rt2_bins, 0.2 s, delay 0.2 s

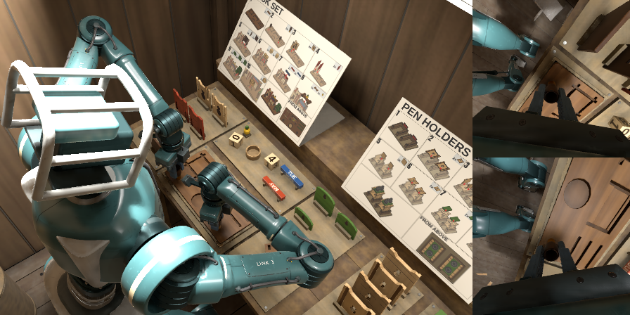R 286 -62 55, 0 -1 -100, 87 49 0, 28. L 307 147 56, -1 -2 -100, 95 30 -2, 24. Base. Camera -95 -573 1191, 40 45 -80, 74 -67 -1

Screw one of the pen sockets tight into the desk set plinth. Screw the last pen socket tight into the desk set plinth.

0 128 128 128 128 128 210 163 128 128 127 130 129 211 164 128 128 128
